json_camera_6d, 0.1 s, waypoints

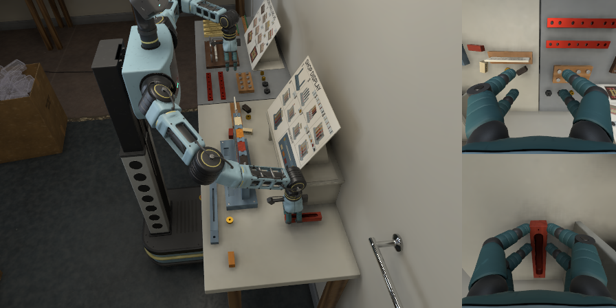R 229 235 1324, 9 68 73, -6 -73 68, 21, tips 19 -19 130, 19 18 130, -19 18 130, -19 -19 130. L -2 -439 1694, 3 68 73, -9 -73 68, 69, tips 18 43 131, 19 -43 131, -19 -43 131, -19 43 131. Base. Camera 1180, -4 -68 -73
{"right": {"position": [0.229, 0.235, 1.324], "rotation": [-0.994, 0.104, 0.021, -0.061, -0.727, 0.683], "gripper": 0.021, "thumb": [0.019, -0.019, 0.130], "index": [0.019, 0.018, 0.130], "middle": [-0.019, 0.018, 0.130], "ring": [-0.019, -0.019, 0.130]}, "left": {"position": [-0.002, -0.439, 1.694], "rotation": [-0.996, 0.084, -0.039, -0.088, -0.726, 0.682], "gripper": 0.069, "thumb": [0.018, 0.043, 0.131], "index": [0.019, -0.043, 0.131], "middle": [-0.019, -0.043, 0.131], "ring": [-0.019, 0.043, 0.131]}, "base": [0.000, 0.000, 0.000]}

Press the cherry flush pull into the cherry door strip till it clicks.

{"right": {"position": [0.204, 0.220, 1.265], "rotation": [-0.975, 0.221, -0.012, -0.147, -0.609, 0.779], "gripper": 0.007, "thumb": [0.019, -0.004, 0.123], "index": [0.019, -0.007, 0.118], "middle": [-0.019, -0.007, 0.118], "ring": [-0.019, 0.007, 0.119]}, "left": {"position": [-0.003, -0.439, 1.695], "rotation": [-0.996, 0.081, -0.031, -0.081, -0.729, 0.679], "gripper": 0.069, "thumb": [0.018, 0.043, 0.130], "index": [0.019, -0.043, 0.131], "middle": [-0.019, -0.042, 0.131], "ring": [-0.019, 0.043, 0.131]}, "base": [0.000, 0.000, 0.001]}
